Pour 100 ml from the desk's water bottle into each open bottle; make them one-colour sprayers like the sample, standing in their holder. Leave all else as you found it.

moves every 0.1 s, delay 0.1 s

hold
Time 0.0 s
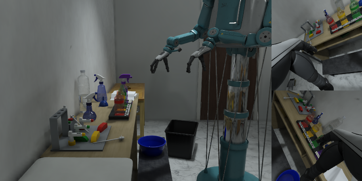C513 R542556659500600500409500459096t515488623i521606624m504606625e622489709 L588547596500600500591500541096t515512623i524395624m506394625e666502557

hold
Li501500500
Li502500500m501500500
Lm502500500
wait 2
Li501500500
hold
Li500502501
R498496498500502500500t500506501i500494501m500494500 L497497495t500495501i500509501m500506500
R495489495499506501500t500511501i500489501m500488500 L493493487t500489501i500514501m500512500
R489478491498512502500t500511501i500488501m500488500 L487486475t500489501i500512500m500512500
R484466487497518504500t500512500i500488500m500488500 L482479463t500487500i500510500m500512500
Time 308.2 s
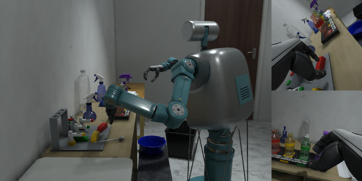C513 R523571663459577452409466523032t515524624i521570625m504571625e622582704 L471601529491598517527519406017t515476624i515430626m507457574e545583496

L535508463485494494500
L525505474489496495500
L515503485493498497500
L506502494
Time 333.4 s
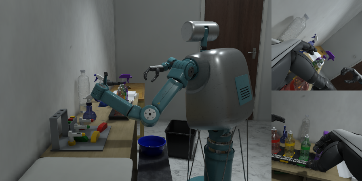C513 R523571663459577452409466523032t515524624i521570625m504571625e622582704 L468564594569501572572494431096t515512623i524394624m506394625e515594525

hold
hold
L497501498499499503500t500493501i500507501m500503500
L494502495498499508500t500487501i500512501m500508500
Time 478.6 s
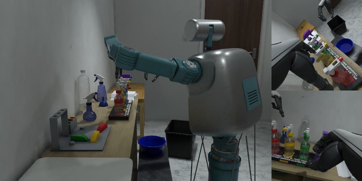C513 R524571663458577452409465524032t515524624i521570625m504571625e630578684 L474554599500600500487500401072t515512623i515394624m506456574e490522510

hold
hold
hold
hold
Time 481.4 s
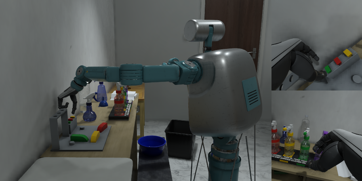C513 R524571663458577452409465524032t515524624i521570625m504571625e630578685 L412591539500600500600500497022t515479624i516428625m506456574e495538494

hold
hold
hold
hold
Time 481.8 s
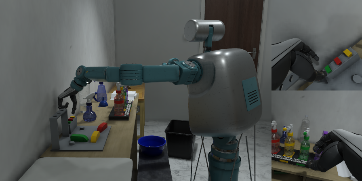C513 R524571663458577452409465524032t515524624i521570625m504571625e630578685 L413591539500600500600500497022t515479624i516428625m506456574e495538494

hold
hold
hold
hold
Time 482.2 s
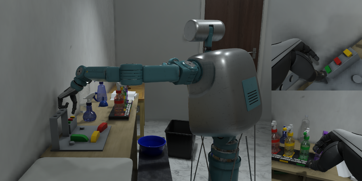C513 R524571663458577452409465524032t515524624i521570625m504571625e630578685 L413591539500600500600500497022t515479624i516428625m506456574e495538494

L500507500
L500514500500499500500
L499518499
L499518499
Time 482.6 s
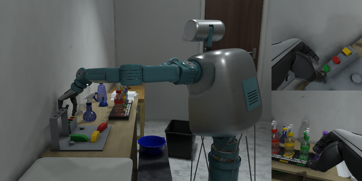C513 R524571663458577452409465524032t515524624i521570625m504571625e630578685 L412595539500600500600500498022t515479624i516428625m506456574e495538494

L500516499
L500514500
L500511500
L500509500
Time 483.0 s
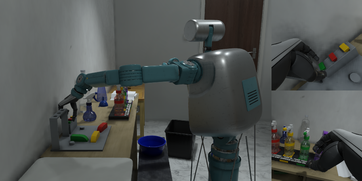C513 R524571663458577452409465524032t515524624i521570625m504571625e630578685 L412601539500600500600500498022t515479624i516428625m506456574e494539495

hold
hold
hold
Lt500494500i499504500
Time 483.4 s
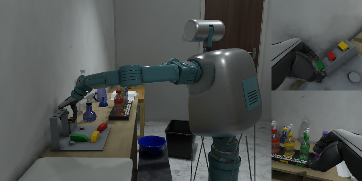C513 R524571663458577452409465524032t515524624i521570625m504571625e630578685 L412602539500600500600500498022t515479624i516428625m506456574e494540495

hold
Li500504500
Lt500496500i500504500
Lt500496500i500504500
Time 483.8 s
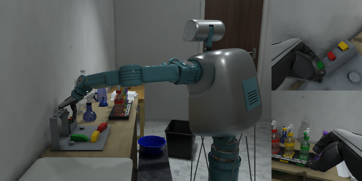C513 R524571663458577452409465524032t515524624i521570625m504571625e630578685 L412602539500600500600500498014t515473624i515432625m506456574e494540495

Lt500496500i500504500
Lt500496500i500505500
Lt500496500i500505500
Lt500497499i500503499
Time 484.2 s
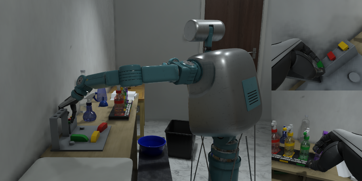C513 R524571663458577452409465524032t515524624i521570625m504571625e630578685 L412602539500600500600500498009t515470625i515436626m506456574e494540495

Lt501491497i502508497m500500498
Lt501485495i502514495m500500497
hold
Li502514496m500500497
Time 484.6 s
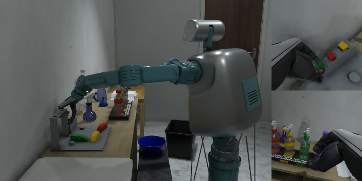C513 R524571663458577452409465524032t515524624i521570625m504571625e630578685 L412602539500600500600500498007t515468624i515437625m506456571e494540495

Lt501486496m500500497
Lm500500497
Lm500500497
hold
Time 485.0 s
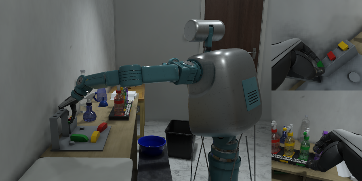C513 R524571663458577452409465524032t515524624i521570625m504571625e630578685 L412602539500600500600500498007t515468624i516437625m506456568e494540495

Lm500500497
hold
Lm500500497
hold
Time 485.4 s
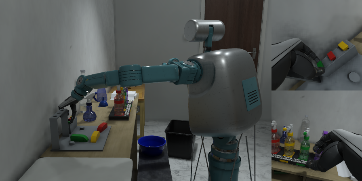C513 R524571663458577452409465524032t515524624i521570625m504571625e630578685 L412602539500600500600500498007t515468624i516437625m506456565e494540495

hold
Lm500499499
hold
hold
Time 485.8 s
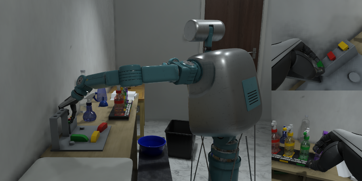C513 R524571663458577452409465524032t515524624i521570625m504571625e630578685 L412602539500600500600500498007t515468624i516437625m506455563e494540495

hold
hold
hold
hold
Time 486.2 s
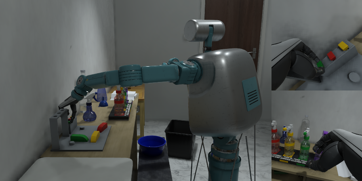C513 R524571663458577452409465524032t515524624i521570625m504571625e630578685 L412602539500600500600500498007t515468624i516437625m506455563e494540495

hold
hold
hold
hold
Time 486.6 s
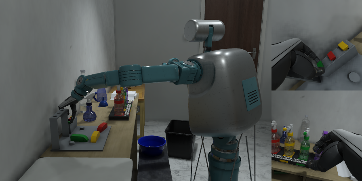C513 R524571663458577452409465524032t515524624i521570625m504571625e630578685 L412602539500600500600500498007t515468624i516437625m506455563e494540495

hold
hold
L500492500
L500483500
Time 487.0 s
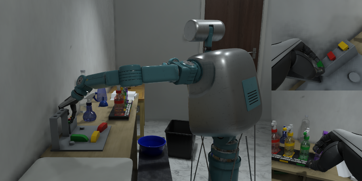C513 R524571663458577452409465524032t515524624i521570625m504571625e630578685 L412601539500600500600500498007t515468624i516437625m506455563e494539495

L500477500
L500475500
L500474500
L500472501
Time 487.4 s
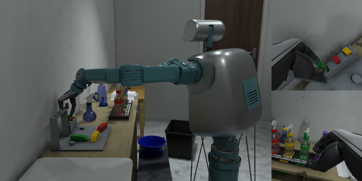C513 R524571663458577452409465524032t515524624i521570625m504571625e630578685 L412591539500600500600500498007t515468624i516437625m506455563e495538494

L502467505
L504461512
L508455526
L512452537
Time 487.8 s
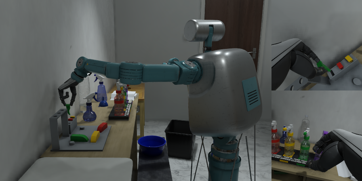C513 R524571663458577452409465524032t515524624i521570625m504571625e630578685 L414576544500600500600500498007t515468624i516437625m506455563e494535496

L515450543e493476524
L516451543501501500500e494472526
L519454545
L522459547501500499500
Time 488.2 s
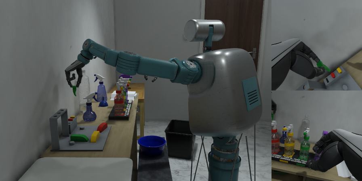C513 R524571663458577452409465524032t515524624i521570625m504571625e630578685 L420555563500600501600500497007t515468624i516437625m506455563e491524507

L526464550501500499500
L530470551502501499500t502486495
L533477553
L536483554501501499500e503480533
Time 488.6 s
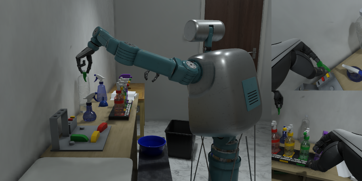C513 R524571663458577452409465524032t515524624i521570625m504571625e630578685 L432542585501600503600499496007t516468624i516437625m506455563e490516521

L539489553501501499500e504481534
L541495552e505485534
L542502552501500499500e505490537
L543506552e507491539
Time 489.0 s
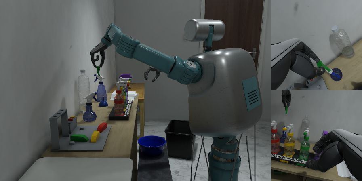C513 R524571663458577452409465524032t515524624i521570625m504571625e630578684 L448540607502600504600498495007t516468624i516437625m506455563e491509535

L544509550500501499500e509492539
L545510549
L545512548499501500500
L544514548498500501500
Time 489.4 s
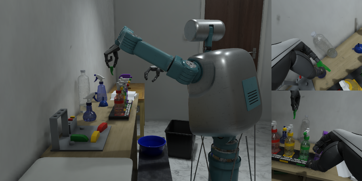C513 R524571663458577452409465524032t515524624i521570625m504571625e630578685 L466544629502600503600498495007t516468624i516437625m506455563e495507553

L543513547498500501500e522499547
L540512543498500501500
L531509533499500501500
L520506522499500501500
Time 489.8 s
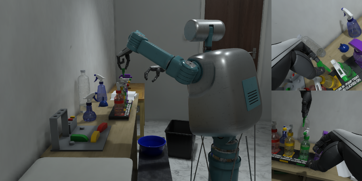C513 R524571663458577452409465524032t515524624i521570625m504571625e630578685 L482549647501600500600499495007t516468624i516437625m506455563e504507572

L509503511
hold
hold
hold
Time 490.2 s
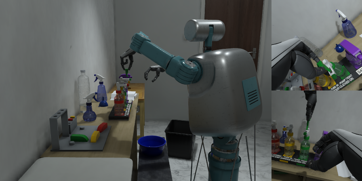C513 R524571663458577452409465524032t515524624i521570625m504571625e630578685 L484550649500600499600500495007t516468624i516437625m506455563e506508575

hold
hold
L499499500
hold
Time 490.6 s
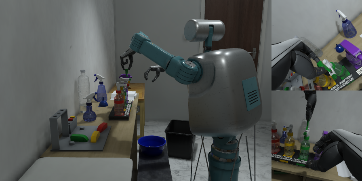C513 R524571663458577452409465524032t515524624i521570625m504571625e630578685 L484550649500600500600500495007t516468624i516437625m506455563e506508575

hold
hold
hold
hold
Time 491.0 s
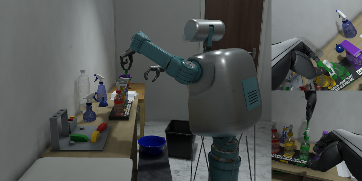C513 R524571663458577452409465524032t515524624i521570625m504571625e630578685 L484549649500600500600500495007t516468624i516437625m506455563e506508575

hold
hold
hold
hold
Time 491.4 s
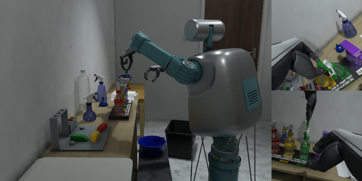C513 R524571663458577452409465524032t515524624i521570625m504571625e630578685 L484549649500600500600500495007t516468624i516437625m506455563e506508575

L502502499499500503500
L503505499499501505500
L502511500499501504500
L500517500
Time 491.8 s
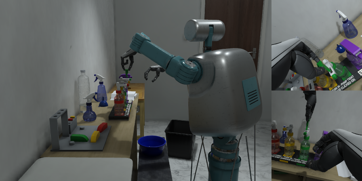C513 R524571663458577452409465524032t515524624i521570625m504571625e630578685 L484552649495600498600505494007t516468624i516437625m506455563e505508575

L500521500
L500521500e496507500
L500518500e497505499
L500515500e498504500
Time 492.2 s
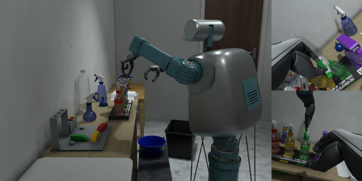C513 R524571663458577452409465524032t515524624i521570625m504571625e630578685 L484560649495600498600505494007t516468624i516437625m506455563e504511575

L500511500t501487496i502515495
L500508500t501490497i502511496
L500504500t500497499i500504499
L500502500t500501500i500499500
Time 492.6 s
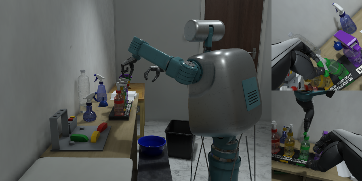C513 R524571663458577452409465524032t515524624i521570625m504571625e630578685 L484563649495600498600505494008t516469624i516437625m506455563e503513575

Lt500501500i500498500
Lt500502500i500498500
Lt500503500i500498500
Lt500504500i500497500
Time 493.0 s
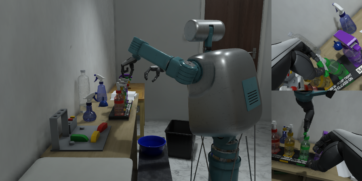C513 R524571663458577452409465524032t515524624i521570625m504571625e630578685 L484563649495600498600505494011t516470623i515434625m506455563e503513575

Lt500504500i500498500
L501500500t500504500
L503495499
L506490499t500502501
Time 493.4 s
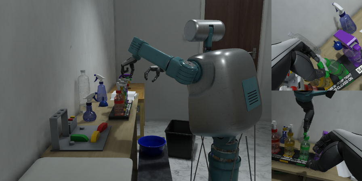C513 R524571663458577452409465524032t515524624i521570625m504571625e630578685 L485563649496600498600504494016t516474623i515432625m506455563e503512575

L511491499m500501504
L515497499i500499500m500502507
L511500500m500502508
Lm500500506
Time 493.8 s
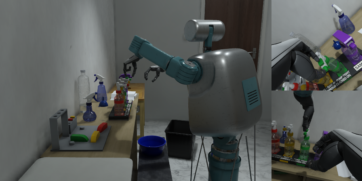C513 R524571663458577452409465524032t515524624i521570625m504571625e630578685 L489561649495600498600505494016t515475624i515431625m506457569e504511576

L500500500m500499504
Lm500500502
Lm500500502
Lt500501500
